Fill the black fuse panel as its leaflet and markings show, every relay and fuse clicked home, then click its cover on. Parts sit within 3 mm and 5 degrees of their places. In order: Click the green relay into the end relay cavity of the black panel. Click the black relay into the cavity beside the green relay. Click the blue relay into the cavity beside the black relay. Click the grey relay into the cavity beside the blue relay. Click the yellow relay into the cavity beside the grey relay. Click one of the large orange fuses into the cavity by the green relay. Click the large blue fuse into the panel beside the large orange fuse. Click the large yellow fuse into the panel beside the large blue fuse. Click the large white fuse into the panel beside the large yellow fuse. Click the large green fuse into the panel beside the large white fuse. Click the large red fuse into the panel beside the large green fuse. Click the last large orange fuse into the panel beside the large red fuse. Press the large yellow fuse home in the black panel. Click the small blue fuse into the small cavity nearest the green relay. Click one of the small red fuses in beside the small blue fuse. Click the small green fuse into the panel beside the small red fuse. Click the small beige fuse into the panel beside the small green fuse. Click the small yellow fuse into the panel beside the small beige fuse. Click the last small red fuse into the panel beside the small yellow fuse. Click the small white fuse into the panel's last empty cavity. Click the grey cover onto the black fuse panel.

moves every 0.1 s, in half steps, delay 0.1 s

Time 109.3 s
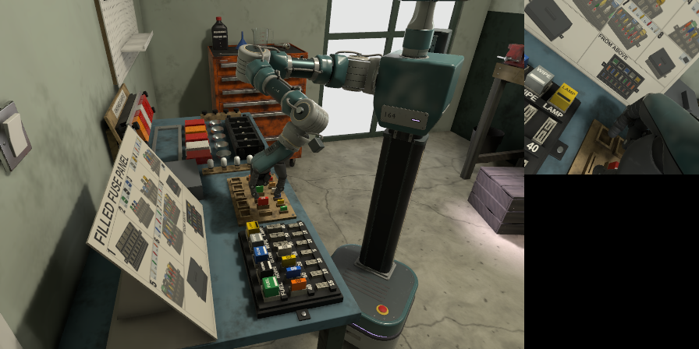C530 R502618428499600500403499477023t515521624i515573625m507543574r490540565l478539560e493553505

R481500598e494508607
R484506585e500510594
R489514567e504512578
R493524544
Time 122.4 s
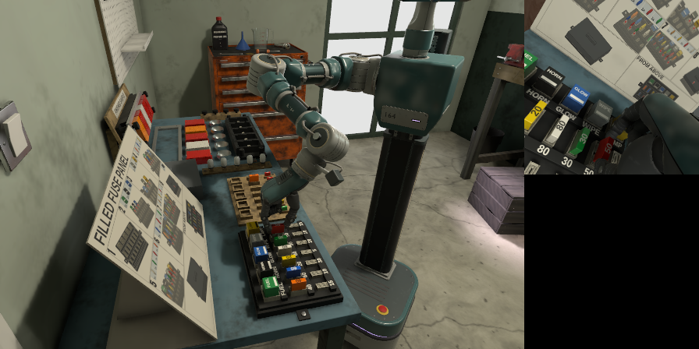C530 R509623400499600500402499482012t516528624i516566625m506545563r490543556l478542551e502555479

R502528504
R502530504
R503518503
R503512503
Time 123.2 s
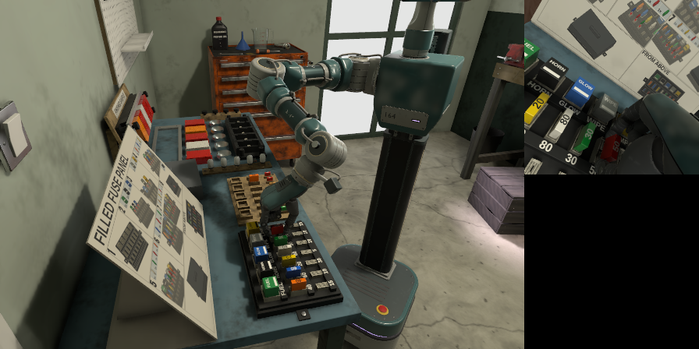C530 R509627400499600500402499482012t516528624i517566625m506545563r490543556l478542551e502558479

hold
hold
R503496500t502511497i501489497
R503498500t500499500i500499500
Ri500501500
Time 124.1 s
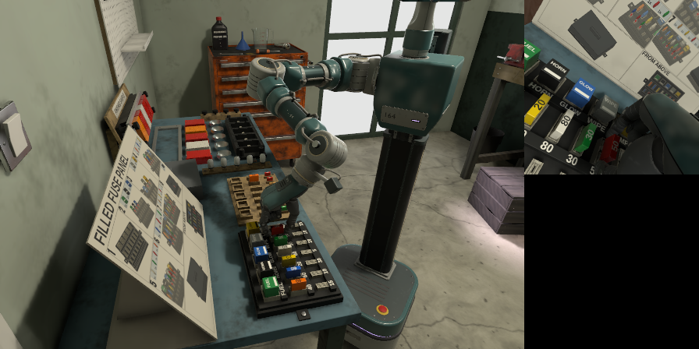C530 R509627400499600500402499482017t515525624i516569626m506545563r490543556l478542551e502557479

Ri499504500m500500506r500497504
Rm500500506r500498506l501498506
R503496500m500500506l500499503
R503486500500494500500m500499505r500500502l500500503
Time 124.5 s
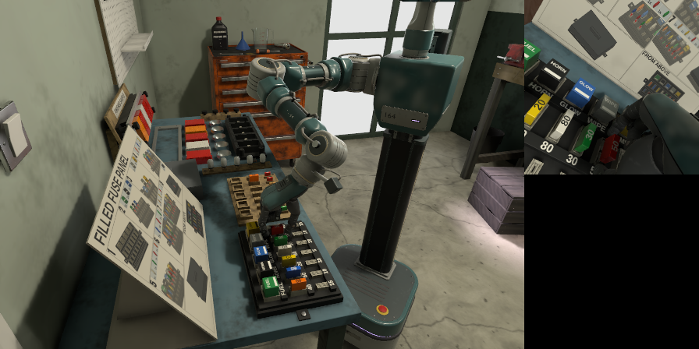C530 R509627400499600500402500482023t515521624i516573626m506545569r490540561l478540555e502557479

R501476498500490500500m500499504r500500502l500500502
R501482498500492500500m500500502r500500502
R503492500m500500501
Rm500500501r500500502l501500501
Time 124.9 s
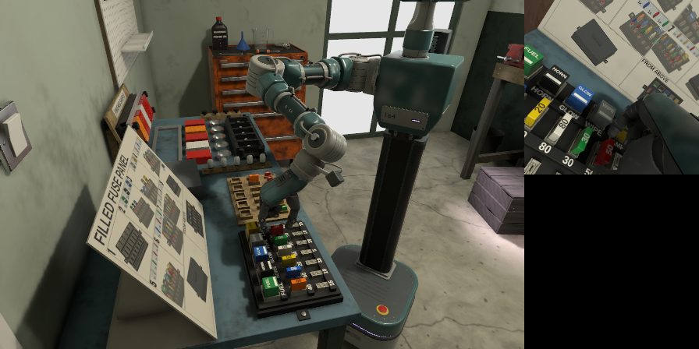C530 R509623399500600500403500477023t515521624i515573626m506543573r490540564l478540558e501556480

Rt500502501i500496500r500500502l501499502
Rt500504501i500495500
Ri500495500
Rt500505500i500494500
Rt500506500i500494500
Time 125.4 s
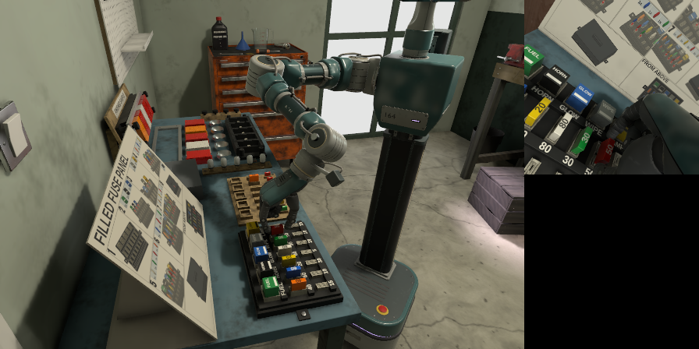C530 R509623399500600500403500477018t515524625i516569626m506543574r490540566l479539560e501556480

Ri499499500
Rt500502499i500496499
Rt500510497i501488497m500500499r500500499l500500498
Rt501518494i503479493m500500497r500500497
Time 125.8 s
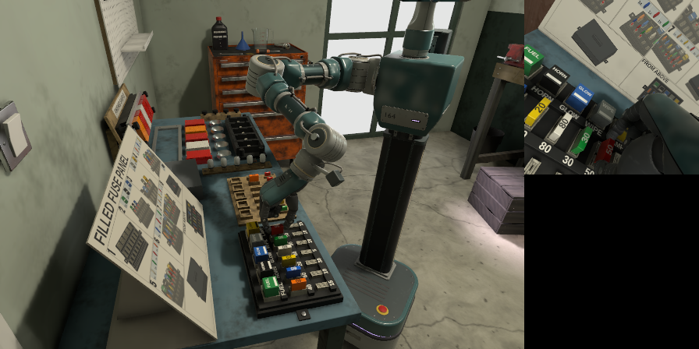C530 R509623399500600500403500477014t515526625i515568626m506543574r490540566l479539560e501556480

Rt502523492i504475491l501500497
Rm500500497r500500497
Rt502523493m500500497r500500497l501501497
Rm500500497
Rm500500497r500500497l500500498
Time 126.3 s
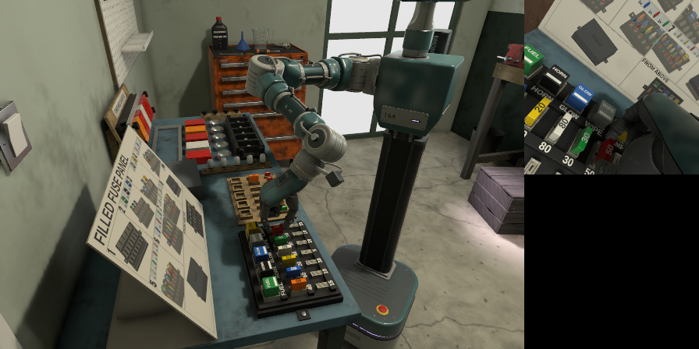C530 R509623399500600500403500477012t515528624i516566626m506543570r490540562l479539556e501556480

Rm500500497r500500497l500500498
R503500500
R503506500m500500497r500501498l500501498
R503510503
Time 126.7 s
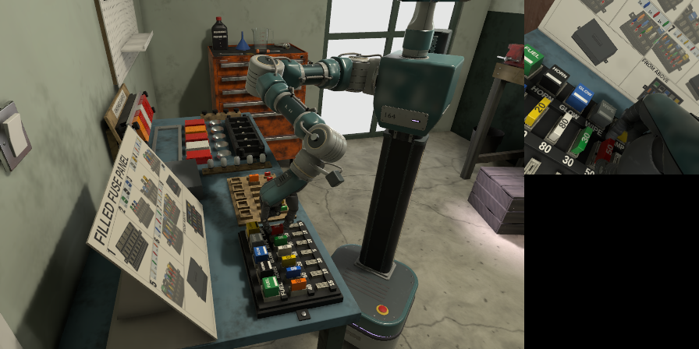C530 R509623399500600500403500477012t515528624i516566626m506544566r491540559l479540553e501556480

R503516503
R503520503m500501498r499501498l500501499
R503520503
R502522504e500502500
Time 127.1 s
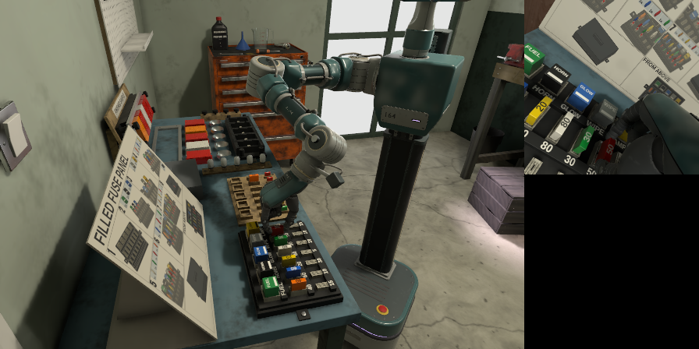C530 R509624399499600500403499477012t515528624i516566625m506544564r490541557l479541552e501557480

R502524504r500502499l500501499
R502522504
R503512503
R502506501
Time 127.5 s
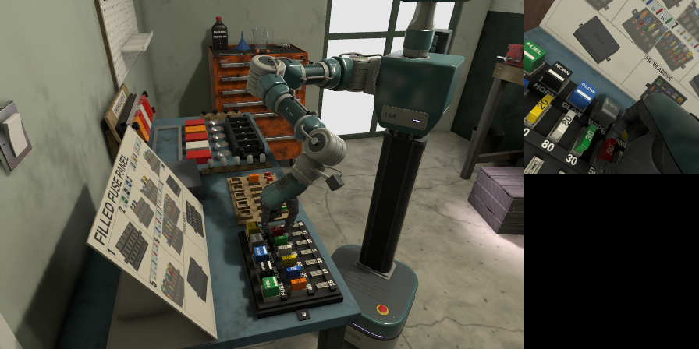C530 R509626399499600500403499477012t515528624i516565625m506545563r490543556l478542551e502556479

hold
R502506501
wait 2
R502502501t502517495i502484495
R502500501t500505499i500495499
R502498501t500499500i500501500
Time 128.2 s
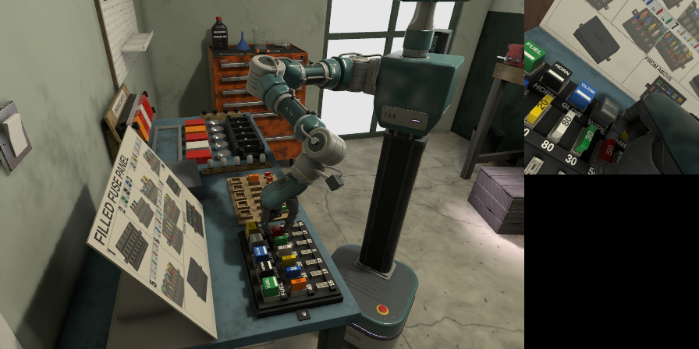C530 R509625399500600500403500477013t515527624i516565625m506545563r490543556l478542551e502556479

Rt500499500
Rt500499500i500502500
Rt500498500i500502500
Rt500495500i500506500m500499502r500499502l500499501
Rt500495500m500499506r500498504l500499503
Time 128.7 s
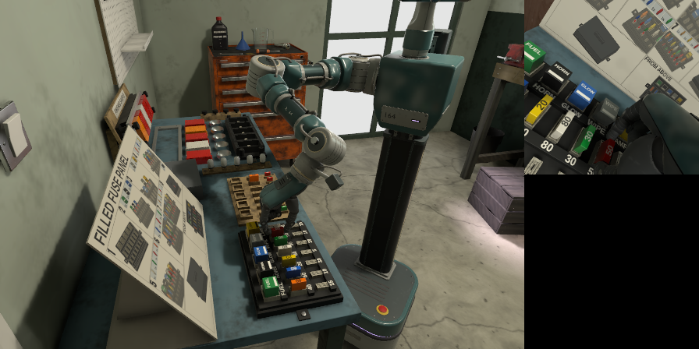C530 R509625399500600500403500477017t515524625i515568625m506545563r490543556l478542551e501556480

Rt500497500r500497505l500499504
R504496501m500500506r500499506l501498506
R503480503m500500506
R501464508r500500504l500500503
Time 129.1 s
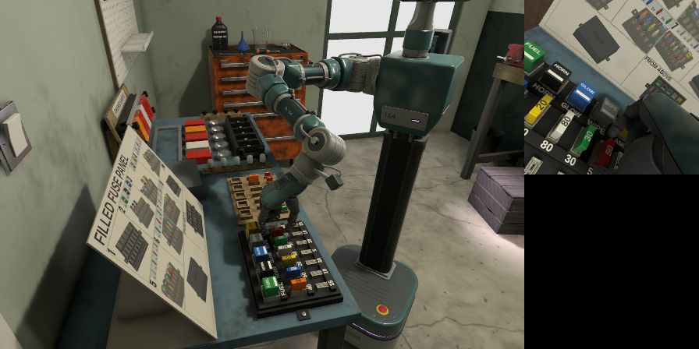C530 R509625399500600500403500477023t515520625i515573625m506543569r490540561l478541555e501556480

R498464530l500500502
R492472554r500500502
R484484579m500500501
R480494592r500500501e470492583
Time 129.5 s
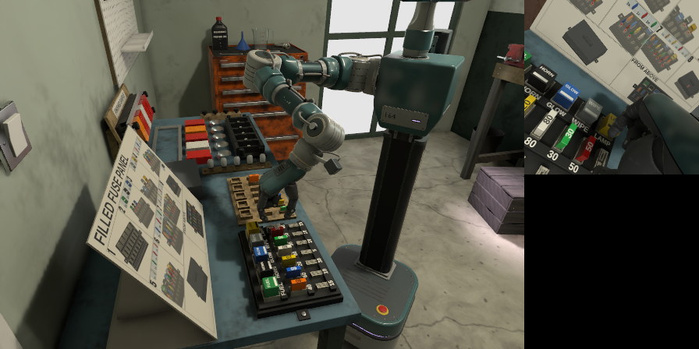C530 R508618406499600500403500477023t515520625i515573625m506543574r490540565l478540559e499553486

R481500598l501499501e472492593
R482500596
R482500596
R481500598
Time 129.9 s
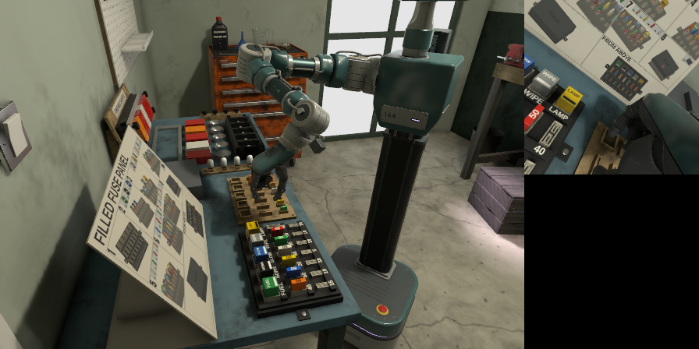C530 R503618426499600500403499477023t515520625i515573625m506543574r490540566l479539560e493552506

R481500598
R481498598
R482500596
R482502593
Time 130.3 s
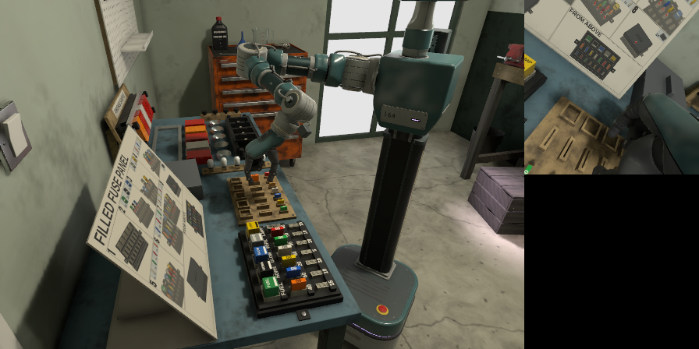C530 R498618447499600500403499477023t515520625i516573625m506543574r490540566l479539560e491555529

R484508582
R486514568
R491522543
R497526521
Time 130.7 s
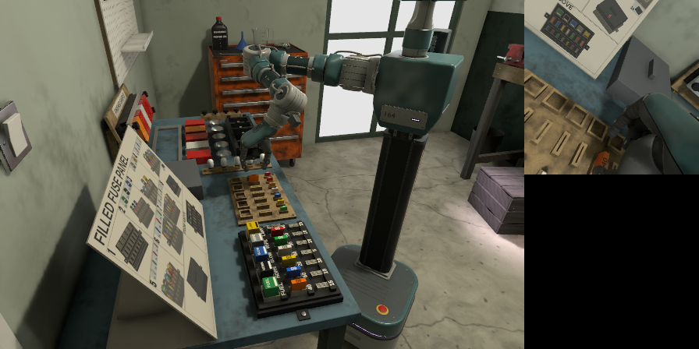C530 R494619465499600500403499477023t515520625i515573625m506543574r490540566l479539560e495560550

R500518506
R502506501
hold
hold
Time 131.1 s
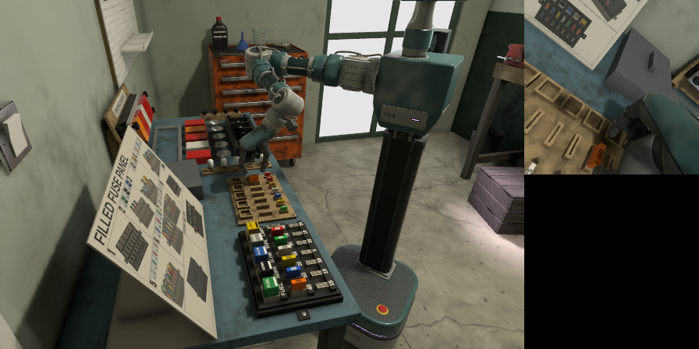C530 R493623467499600500403499477023t515520625i516573625m506543574r490540566l479539560e496561552

R503512503
R503524503499498502500
R502526501
R503520500e500498497
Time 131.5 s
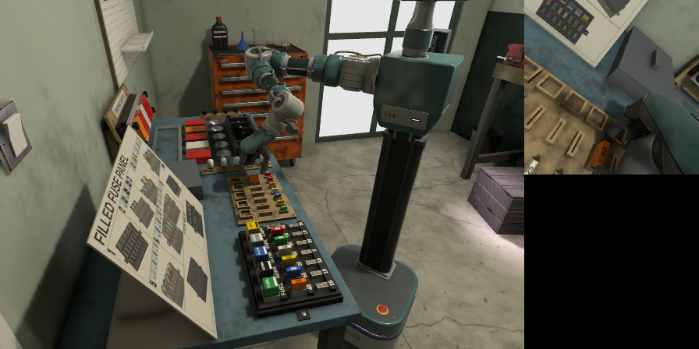C530 R493626468499600500403499476023t515520625i516573625m506543574r490540566l479539560e497562553

R503510500
hold
hold
Rt500503500i500497500
Rt500506500i500495500
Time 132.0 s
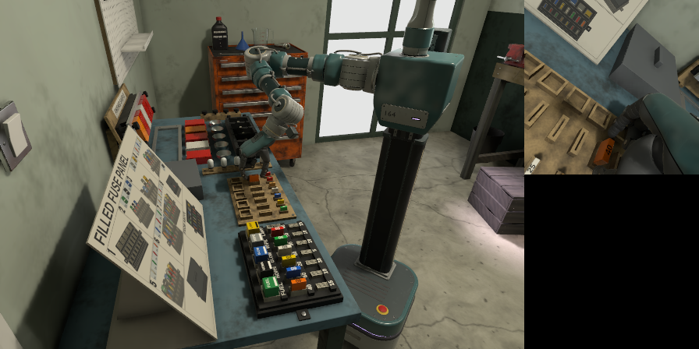C530 R493628468499600500403499476023t515520625i515573625m506543574r490540566l479539560e496562552

hold
Rt500505500i500495500
Rt500505500i500495500
Rt500505500i500495500
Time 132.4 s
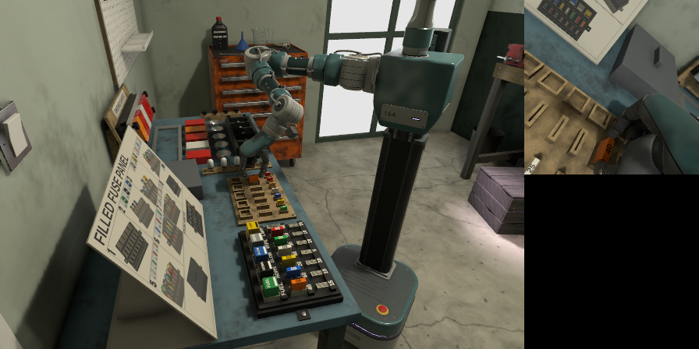C530 R493628468499600500403499476015t515526625i516569626m506543574r490540566l479539560e496562552

Rt500505499i500495499
Rt501513496i501487496m500500497r500500498l500500498
Rt502521493i503479493r500500497l500500497
Rt502522492i503478492m500500497l501500497
R503496500t502524492i504477492m500500497r500500497l501500497
